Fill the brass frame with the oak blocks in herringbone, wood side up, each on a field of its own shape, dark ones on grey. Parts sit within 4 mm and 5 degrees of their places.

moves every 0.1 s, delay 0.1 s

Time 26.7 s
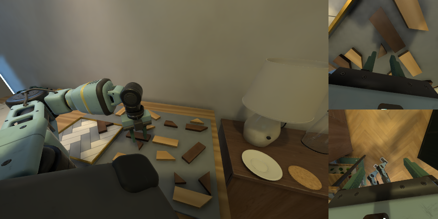C531 R592576170500600500501500400110e574547100 L473597344501600500592499539039e397547333 E555532

L500516498501501500500
L499516500
L499511500
L500506500
hold
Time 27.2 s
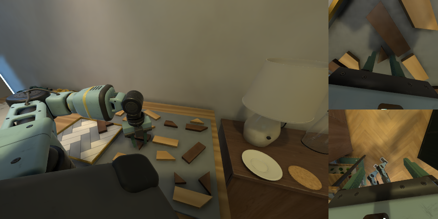C531 R592576170500600500501500400110e574547100 L473604344501600501592499538039e396547332 E555532

L500500500
L500500500500500500461
hold
L500500500
hold
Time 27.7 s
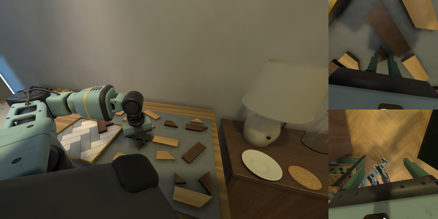C531 R592576170500600500501500400110e574547100 L473604344501600501592499538026e396547332 E555532

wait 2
L500492500
L499483501500501500500
L493478503500505500500
L485478507500511500500e489504490
L473484513500518500500e484506482
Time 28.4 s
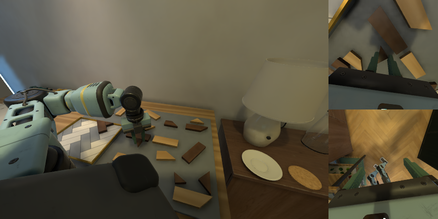C531 R592576170500600500501500400110e573547100 L470597345501600501594499533026e394547330 E555532

L463493518499525501500e478506476
L456498521500530501500e477504471
L453500522500533501500e477505470
L451500523500535501500e481505472
L452499524500536500500e485504476
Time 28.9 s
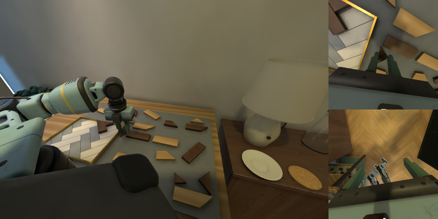C531 R592576170500600500501500400110e574547100 L449593355501600500598499482026e382550315 E555532

L451500524500536501500e488501479
L450501524501536501500e490500481
L450501523501536501500e492495484
L450500524500536501500e493488487
L450499524500536501500e497490494
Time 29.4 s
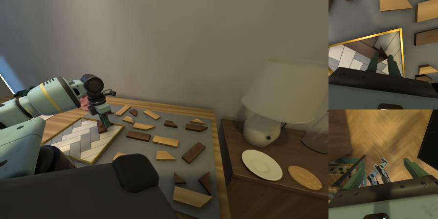C531 R592576169500600500501500400110e574547100 L422593368500600500566500425026e377548306 E555532

L450500524501536500500e498496496
L451500524501536500500e500500500
L453500523501535501500
L457501522500532501500
L463501519500528501500
